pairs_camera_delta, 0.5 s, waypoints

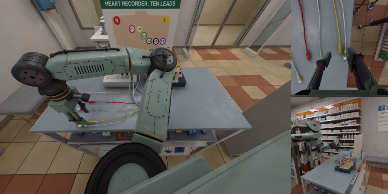R -286 85 445, 0 64 77, 3 77 -64, 48. Base. Camera 1344, 0 -64 -76

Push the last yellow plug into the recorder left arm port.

position x=+6 y=+8 z=+10 rotation rx=+0.0 ry=-0.6 rz=-0.6 grip=-31 | base forward=+0 left=+0 turn_left=+0.0
